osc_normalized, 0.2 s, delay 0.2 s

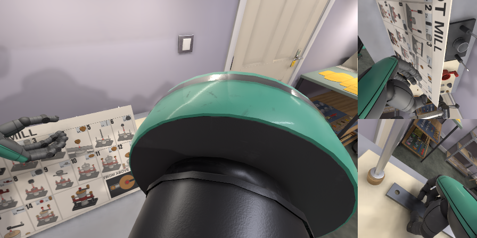R 88 -818 9, 0 0 -100, -78 -63 0, 15, tips 18 25 107, 17 66 108, 6 44 68, -10 40 61, -21 40 55. L 419 -286 284, -27 -95 -17, 1 -18 98, 30, tips 15 -24 124, 21 -69 126, 4 -69 125, -12 -70 122, -28 -72 109. Base. Head -73 38. Camera 44 -83 566, 20 -76 -62, -96 -29 4

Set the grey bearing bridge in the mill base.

[-0.001, -0.003, 0.000, 0.000, 0.000, 0.000, 1.00, 0.000, 0.000, 0.000, 0.000, 0.000, 0.000, 0.000, 0.000, -0.015, 0.001, 0.006, -0.008, -0.002, 0.006, -0.008, 0.000, 0.000, 0.000, 0.000, 0.000, 0.000, 0.38, 0.000, 0.000, 0.000, 0.000, 0.000, 0.000, 0.000, 0.000, 0.000, 0.000, 0.000, 0.000, 0.000, 0.000, 0.000, 0.000, 0.000, 0.000, 0.000, 0.000]
